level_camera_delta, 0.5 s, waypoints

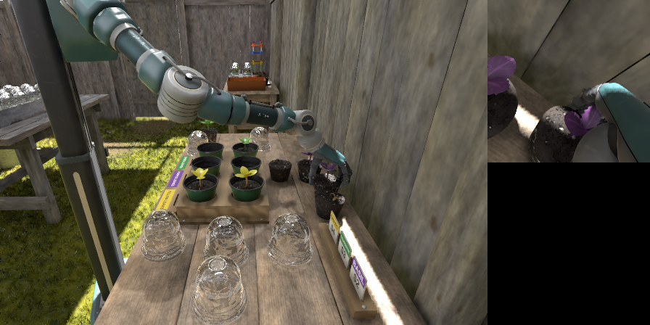R 254 413 741, 1 100 1, 100 -1 9, 76, tips 15 0 125, 21 91 126, 4 91 125, -13 88 122, -28 90 109. Base. Camera 470, 0 43 90, 100 1 0

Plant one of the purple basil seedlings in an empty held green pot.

R500500500500499500479t500513500i500497500m500497500r500498500l500500500 B500500500
